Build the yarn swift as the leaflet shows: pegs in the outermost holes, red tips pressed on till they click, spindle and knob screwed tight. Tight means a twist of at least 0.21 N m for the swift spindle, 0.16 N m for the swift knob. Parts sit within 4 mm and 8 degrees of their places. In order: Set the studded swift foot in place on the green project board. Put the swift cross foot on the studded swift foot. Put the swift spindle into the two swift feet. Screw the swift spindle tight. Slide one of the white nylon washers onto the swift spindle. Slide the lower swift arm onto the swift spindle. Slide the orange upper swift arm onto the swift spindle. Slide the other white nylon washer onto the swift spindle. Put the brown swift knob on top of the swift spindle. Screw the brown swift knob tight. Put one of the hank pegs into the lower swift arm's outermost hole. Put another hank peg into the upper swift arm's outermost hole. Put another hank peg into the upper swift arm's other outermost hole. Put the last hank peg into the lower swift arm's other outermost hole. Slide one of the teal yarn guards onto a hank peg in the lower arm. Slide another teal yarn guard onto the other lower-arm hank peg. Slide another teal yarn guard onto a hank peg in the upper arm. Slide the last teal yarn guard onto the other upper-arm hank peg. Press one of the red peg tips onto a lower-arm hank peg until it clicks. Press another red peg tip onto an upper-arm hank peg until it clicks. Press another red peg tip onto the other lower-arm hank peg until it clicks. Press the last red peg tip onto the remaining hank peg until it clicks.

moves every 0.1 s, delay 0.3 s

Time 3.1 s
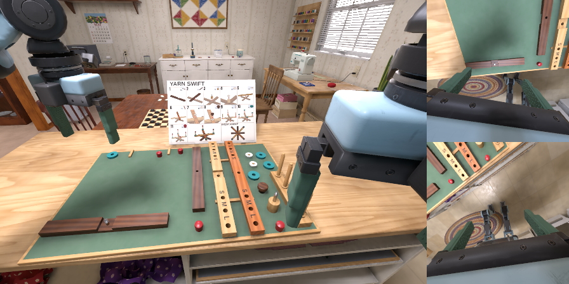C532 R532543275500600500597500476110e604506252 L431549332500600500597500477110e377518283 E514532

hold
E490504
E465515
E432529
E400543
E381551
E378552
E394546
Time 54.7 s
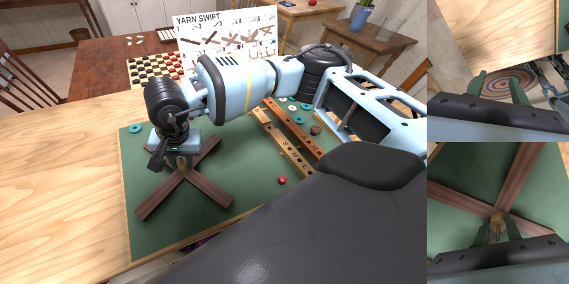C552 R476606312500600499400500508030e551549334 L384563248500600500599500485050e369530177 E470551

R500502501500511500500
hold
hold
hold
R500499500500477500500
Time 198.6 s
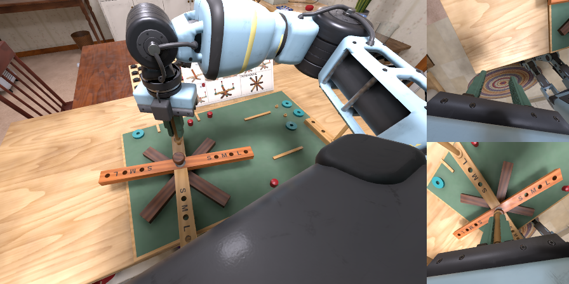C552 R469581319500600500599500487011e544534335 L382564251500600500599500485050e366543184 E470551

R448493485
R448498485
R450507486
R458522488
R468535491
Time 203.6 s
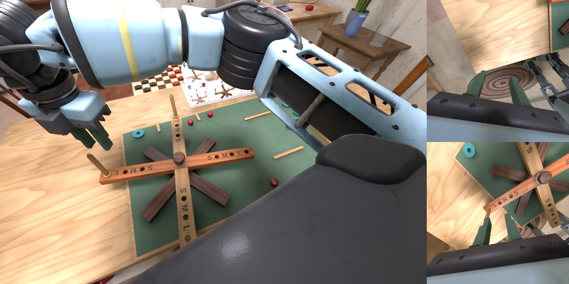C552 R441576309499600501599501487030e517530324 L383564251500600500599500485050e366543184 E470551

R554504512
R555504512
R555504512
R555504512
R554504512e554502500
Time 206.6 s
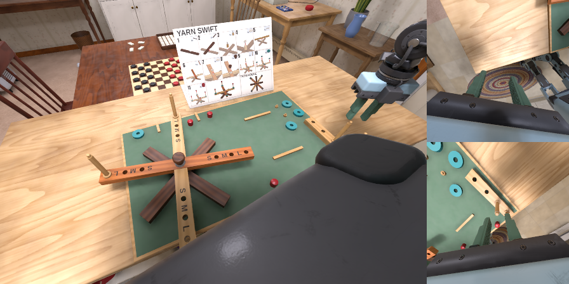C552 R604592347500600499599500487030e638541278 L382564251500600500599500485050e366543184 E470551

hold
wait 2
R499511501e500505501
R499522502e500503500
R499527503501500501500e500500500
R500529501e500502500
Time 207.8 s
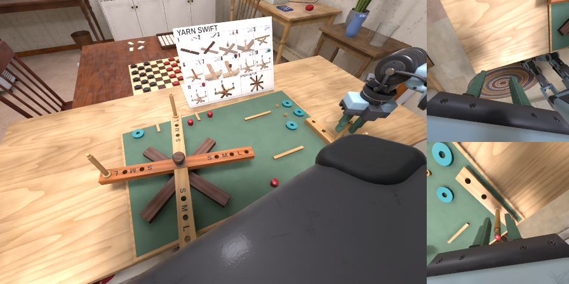C552 R604610348500600500599500487030e638542279 L383564251500600500599500485050e366543184 E470551

hold
R500500500
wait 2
R500500500500501500470
hold
R500500500500500500500
hold
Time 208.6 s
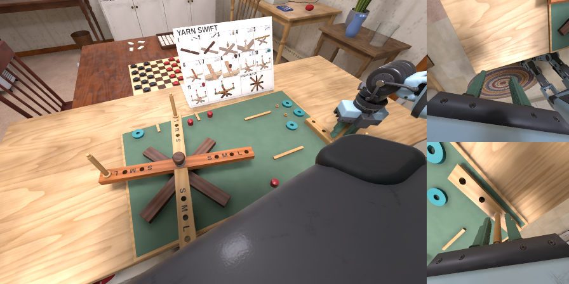C552 R604614348500600500599500487030e638542279 L383564251500600500599500485050e366543184 E470551

hold
hold
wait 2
R500492500
R498483499
R490476497
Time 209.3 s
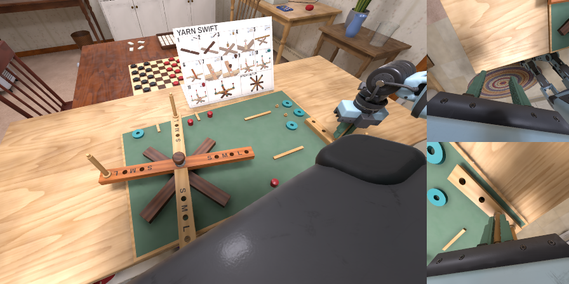C552 R604614348500600500599500487011e638542279 L383564251500600500599500485050e366543184 E470551

R480474495
R467477492
R457482489e496503513
R453486487e493503518
R451488487e490500523
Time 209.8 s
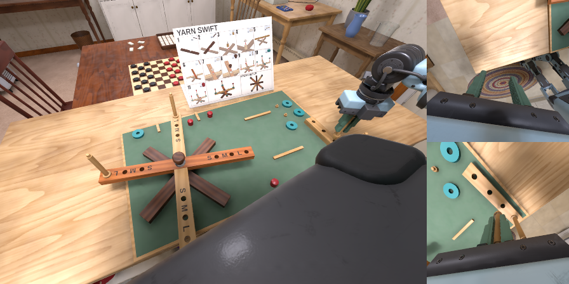C552 R595602345500600501599500487011e637541280 L383564251500600500599500485050e366543184 E470551

R451490487e488500527
R451490487
R451489487
R451490487499499500500
R451490487
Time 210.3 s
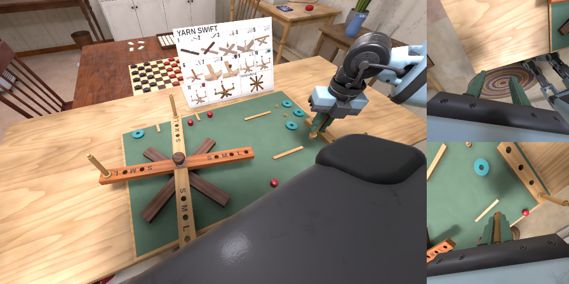C552 R568596338500600501599500486011e632542293 L383564251500600500599500485050e366543184 E470551

R451490487
R451491487
R451493487e462494536
R451496487
R454501488
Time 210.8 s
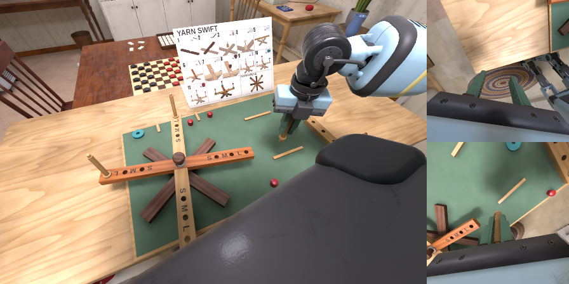C552 R542590331500600500599500487011e617541313 L383564251500600500599500485050e366543184 E470551

R468511492
R484516496
R495512499
hold
hold
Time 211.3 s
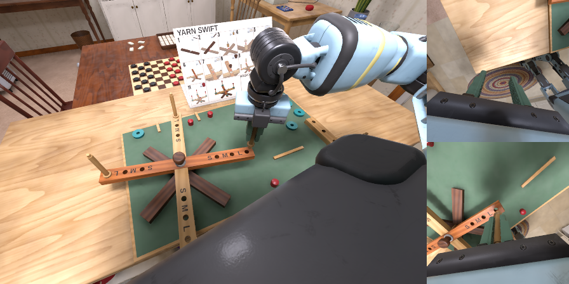C552 R522593325500600499599500487011e600540325 L383564251500600500599500485050e367543184 E470551

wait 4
R500501500
R500503500
R500505500
R500506501
R500506501
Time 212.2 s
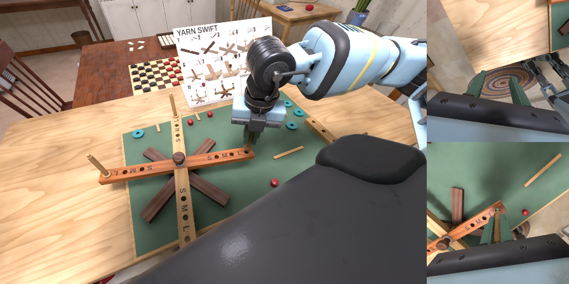C552 R522594325500600500599500487011e599541326 L383564251500600500599500485050e366543184 E470551

R500506501
R500505501
R500505500
R500506500
R500506500
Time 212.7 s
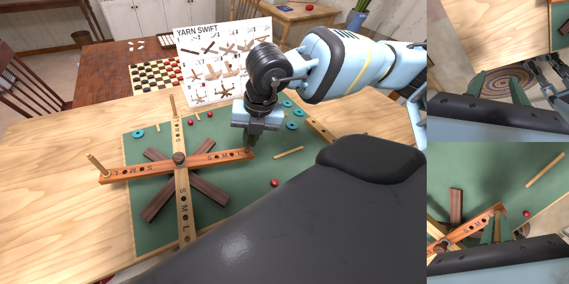C552 R522597325500600499599500487011e599542326 L383564251500600500599500485050e366543184 E470551

R500506500
hold
R500501500
hold
hold
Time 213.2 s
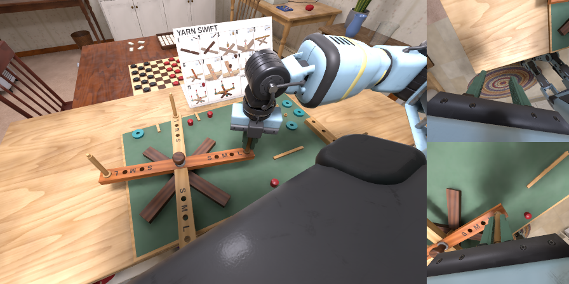C552 R522600325500600499599500487011e599543326 L383564251500600500599500485050e366543184 E470551

hold
R500500500500500500519
hold
hold
hold
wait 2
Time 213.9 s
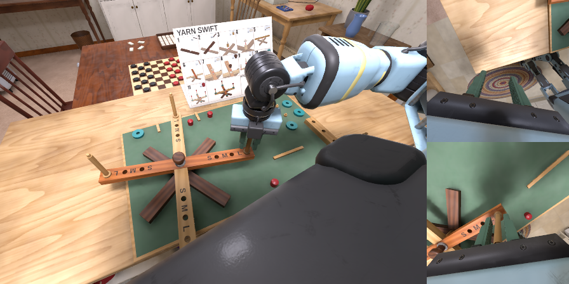C552 R522600325500600499599500487030e599543326 L383564251500600500599500485050e366543184 E470551

R500490500
R500478500
R500470500
R500466499e499484500
R500464499
R500465500
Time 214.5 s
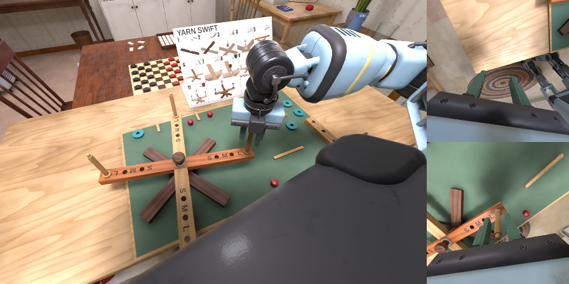C552 R522592326500600500599500487030e599540326 L383564251500600500599500485050e366543184 E470551

R500472500
R500479500
R500489500
hold
R500500500
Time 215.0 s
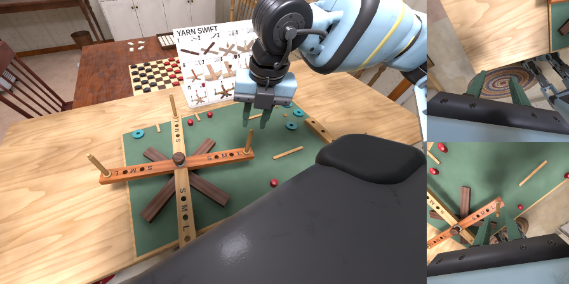C552 R521576325500600500599500487030e598534326 L382564251500600500599500485050e366543184 E470551

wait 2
B499495500
B497488500
B495480500
B493473500
B492470500
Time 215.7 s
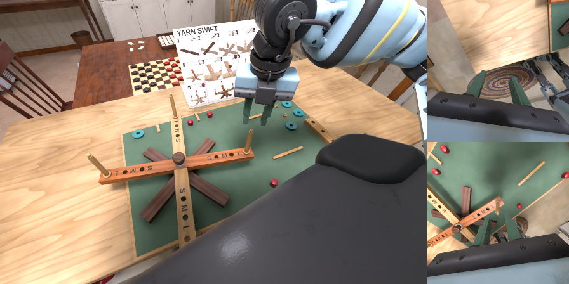C551 R522575326500600500599500487030e600534326 L383564252500600500599500485050e368543185 E470551

B492471500
B494475500
B495482500
B497490500
hold
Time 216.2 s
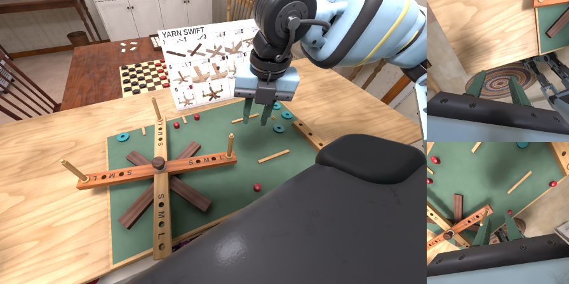C552 R521575325500600499599500487030e599534326 L382564251500600500599500485050e367543185 E470551

hold
hold
hold
hold
hold
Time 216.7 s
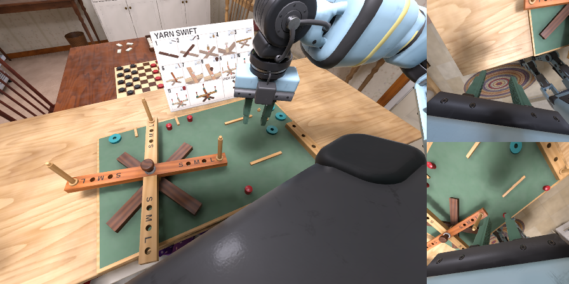C552 R522575326500600500599500487030e598534326 L383564251500600500599500485050e367543184 E470551

hold
R510493500500503500500
R522487501500506500500
R535492502500508500500
R544501502500509500500
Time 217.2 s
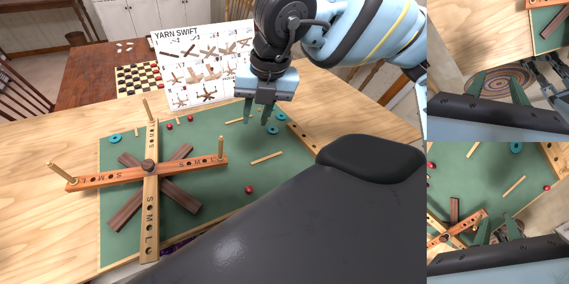C552 R522575325500600499599500487030e600534325 L382564251500600500599500485050e367543184 E470551

R548507503500510500500
R548509503500510500500
R548510503500510500500
R548511503500510499500
R547512502500510499500
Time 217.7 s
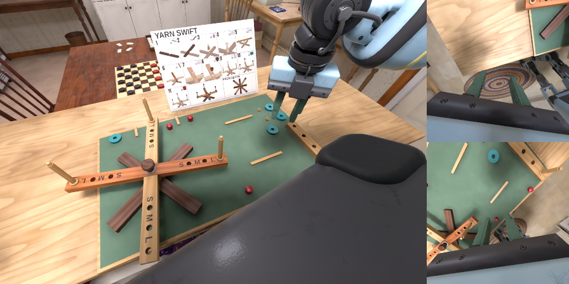C552 R543574327499600500596500470030e620538309 L382564251500600500599500485050e366543184 E470551

R547512502500510500500
R547513503500510500500e521509459
R546514503500510499500e517510461
R543518503500510499500
R539522502500509500500
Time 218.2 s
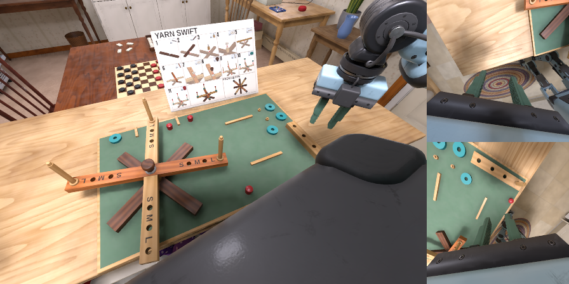C552 R570580329499600500588500453030e635542286 L382564251500600500599500485050e366543184 E470551

R526522501500506500500
R512520501500504499500
R503512501
hold
hold
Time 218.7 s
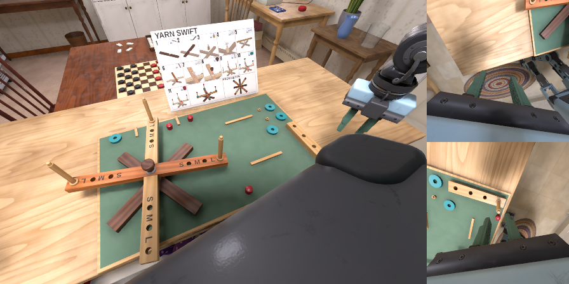C552 R589591330500600499580500440030e640544272 L382564251500600500599500485050e366543184 E470551

hold
hold
R499510500
R499521500501500501500e500503498
R499528500e500504498
R499529500
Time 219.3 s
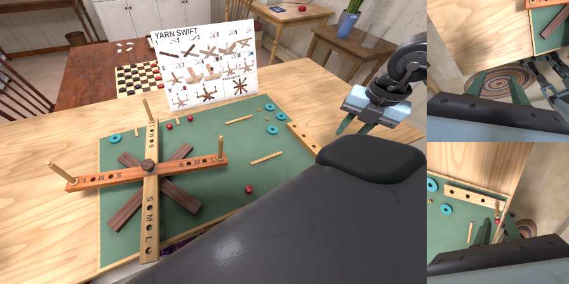C552 R589593330500600500579500439030e640543272 L382564251500600500599500485050e366543184 E470551

R499530500
R500527501
R500522500
R500515499
R500507500
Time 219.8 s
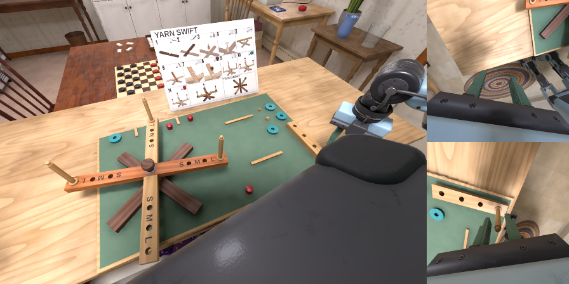C552 R589608330500600500579501439030e640543272 L383564251500600500599500485050e366543184 E470551

R500502500
hold
hold
hold
R500500500500500500470
hold
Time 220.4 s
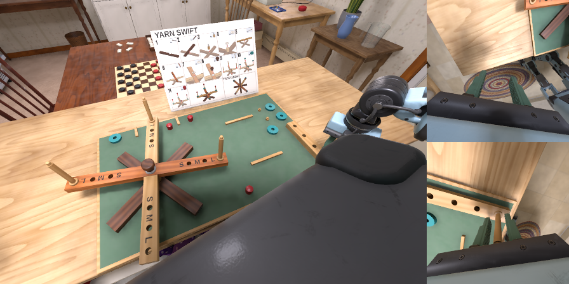C552 R589614330499600501579501439030e640543273 L383564251500600500599500485050e366543184 E470551

hold
hold
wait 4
R500491500
R500480500e501503496
R500467500e501504495
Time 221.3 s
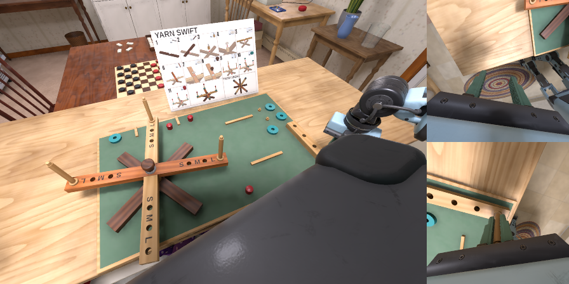C552 R589614330499600500579501439011e640543273 L383564251500600500599500485050e366543184 E470551

R500457500e501501496
R497451498e499501502
R492449496e497501509
R480454491
R467462486
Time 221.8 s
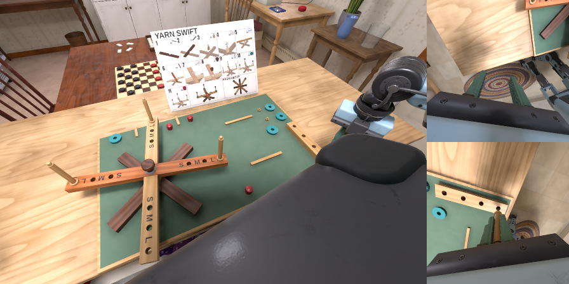C552 R589598330499600501579501439011e640544271 L382564251500600500599500485050e366543184 E470551

R457474484
R451483484
R447490485
R446494487
R446496488
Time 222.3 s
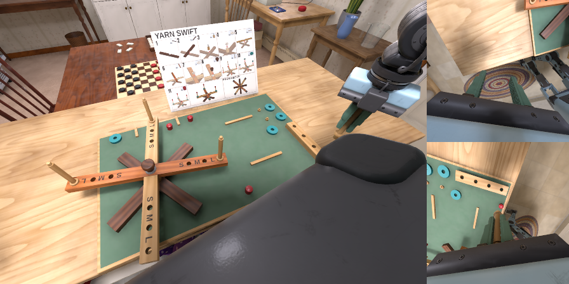C552 R573578324500600501579501439011e635542285 L382564252500600500599500485050e366543184 E470551

R446496487
R446496486e456488550
R447496484e450486546
R448495482500500500500e446485541
R449495479e443486536
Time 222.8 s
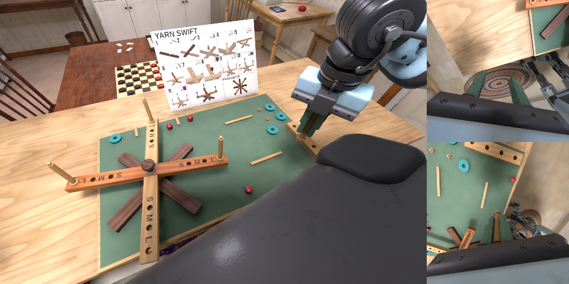C552 R543574316500600500579500439011e616537313 L382564252500600500599500485050e366543184 E470551

R451495475e441485530
R453496472e439486524
R455496469e437485516
R456496466e437484511
R458496464e438483505
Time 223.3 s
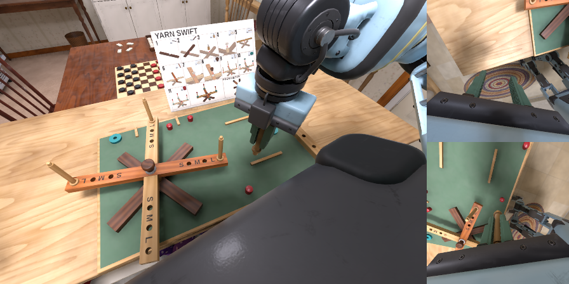C552 R516572304501600500579500439011e584528331 L382564251500600500599500485050e366543184 E470551

R459496464
R459496464
R459496463
R458499464
R458503466e446492481
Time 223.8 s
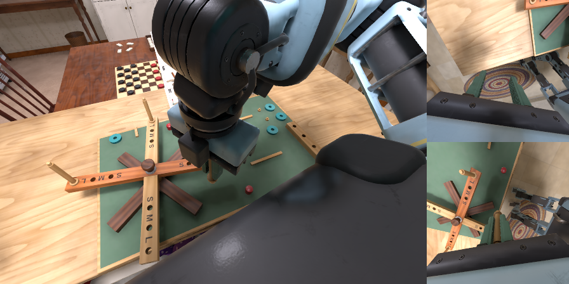C552 R492570285501600500579500439011e548520333 L382564251500600500599500485050e366543184 E470551

R459513470e451500481
R462524475e457507482
R473539484
R485547492
R495543498
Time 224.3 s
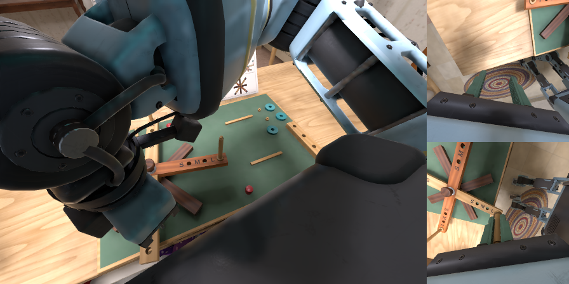C552 R470573266501600500579499439011e519518323 L382564252500600500599500485050e366543184 E470551

R499533500
R501518501
R501506500
hold
hold
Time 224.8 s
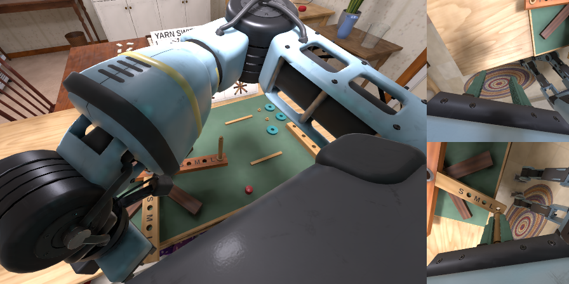C552 R464594262500600500579500439011e513529322 L382564252500600500599500485050e366543184 E470551

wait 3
R500501500
R499504500
R500506500
R500506499
R500505499
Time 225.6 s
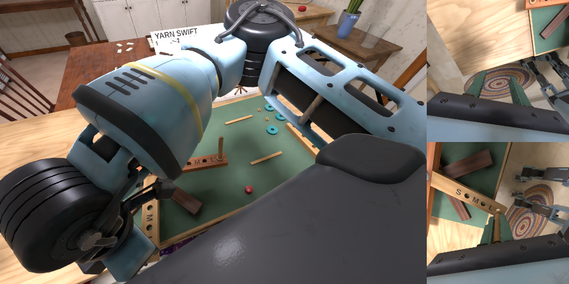C552 R464595262500600500579500439011e513530322 L382564252500600500599500485050e366543184 E470551

R500505499
R500506500
R500506500
R500506500
R500505500
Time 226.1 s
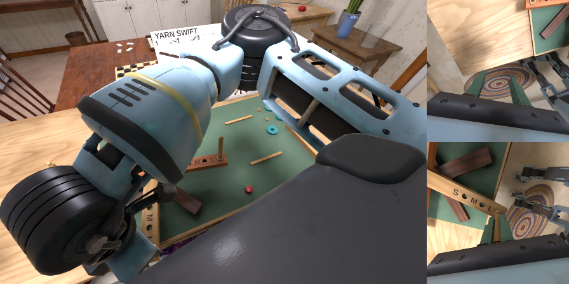C552 R464598262500600500579500439011e512531322 L382564252500600500599500485050e366543184 E470551

R500505500
R500506500
hold
R500502500
hold
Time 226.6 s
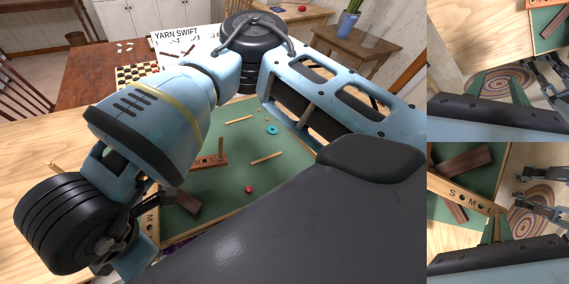C552 R464601262500600500579500439011e512533322 L382564252500600500599500485050e366543184 E470551

hold
hold
R500500500500500500519
hold
hold
hold
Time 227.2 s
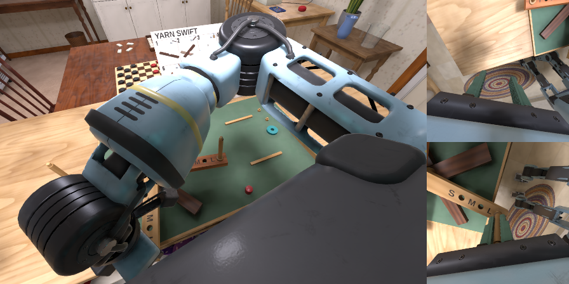C552 R464602262500600500579500439011e512534322 L382564252500600500599500485050e366543184 E470551

hold
hold
hold
R500492500
R500483500
R500473500
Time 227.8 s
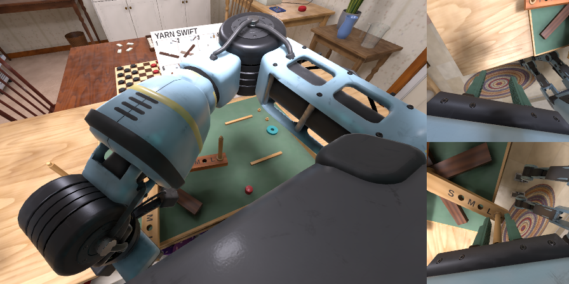C552 R464602262500600500579500439030e512534322 L382564252500600500599500485050e366543184 E470551

R500466500
R500462500
R500460501e505476498
R504457506501500499500e509473498 Le500499501
R509456513502500498524
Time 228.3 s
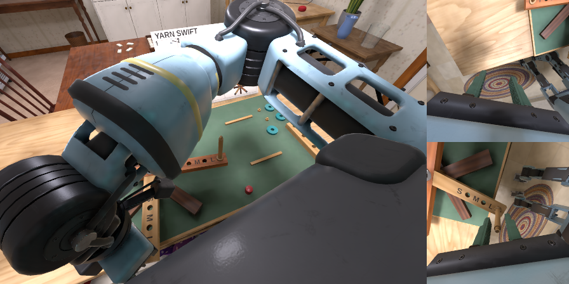C552 R464589262500600500579500439030e514526322 L382564252500600500599500485050e366543184 E470551

R518467525502499498500
R526482537503500498500
R530498543503500497500
R530507543502500497500
R530512543502500497500
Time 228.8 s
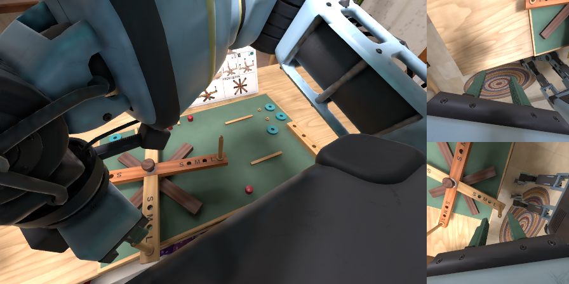C552 R470568270502600503580500440054e526515325 L382564252500600500599500485050e367542184 E470551

R530514543503500498500e543510512
R530515542503500498500e545510510
R530514542503500498500e544511507
R530514543503500497500
R530514543503500498500
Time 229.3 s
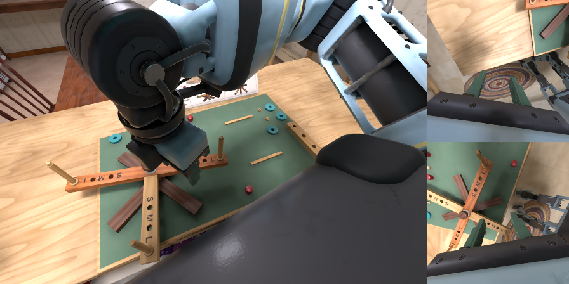C552 R486573294506600508580500440054e550522333 L382564252500600500599500485050e366543184 E470551

R530515543503500498500
R529514543503500498500
R529514542503500497500
R530514542503500498500e535509493
R530514542503501498500e531508492
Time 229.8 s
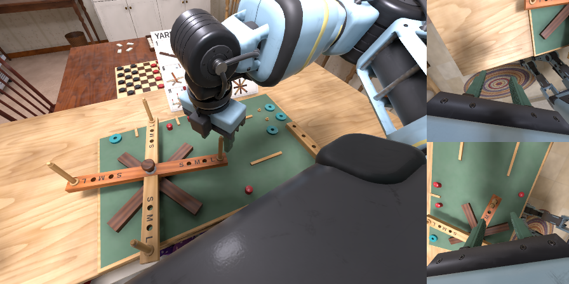C552 R502581318510599512580500440054e573530334 L382565252500600500599500485050e366543184 E470551

R530513542503500498500e528508491
R529513543503500498500e525508491
R529515543503500498500e523507491
R530516543503500498500
R529514543503500498500
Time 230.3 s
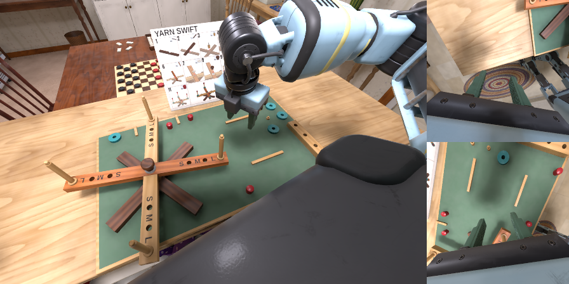C552 R519588341513598517580500440054e590534330 L383563251500600500599500485050e366542184 E470551

R529515542503500498500
R529514542503500498500
R530514543503500498500
R529514543503500498500
R529515542503500498500e502503499
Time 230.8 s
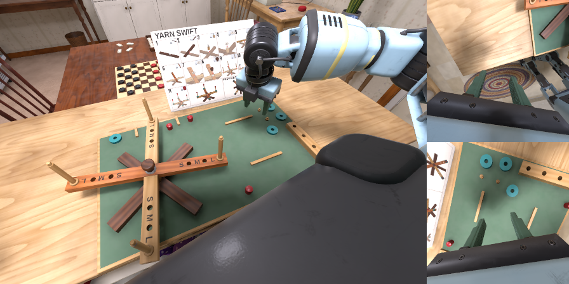C552 R535597365517596522580500440054e599539326 L382564252500600500599500485050e366542184 E470551

R528516542503500498500e498503501
R527519541504500498500e495505503
R524523537
R517525526502500499500
R508523514502500499500
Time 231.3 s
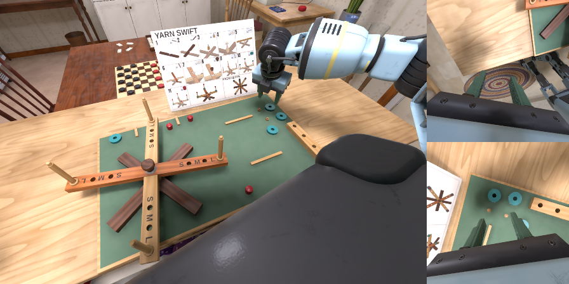C552 R551605389521594526580499439054e599541326 L382564252500600500599500485050e366542184 E470551

R501515505
R499505501
hold
hold
hold
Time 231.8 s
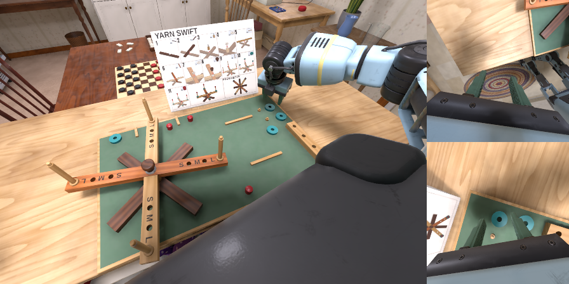C552 R558616398523593529580499440054e596545327 L382564252500600500599500485050e366542184 E470551

R500511499501500501500
R500521499
R501521499
R500515500
R500508500
R499502500
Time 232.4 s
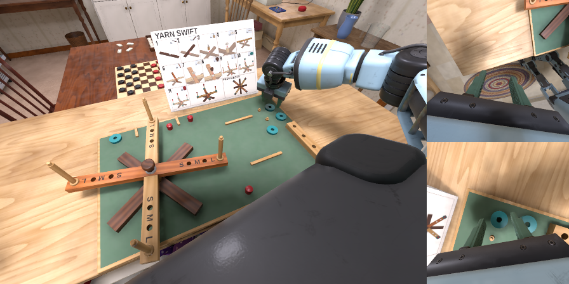C552 R558621398522593530580500440054e596547327 L382564252500600500599500485050e366542184 E470551

hold
hold
hold
R500500500500501500493
hold
R500500500500500500500
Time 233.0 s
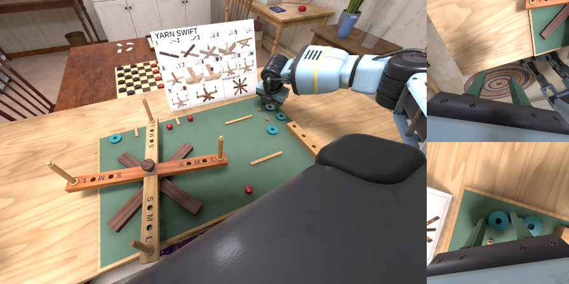C552 R558624398522593530580501440054e595548327 L382564252500600500599500485050e366542184 E470551

R500500500500499500493
hold
R500500500500500500493
hold
hold
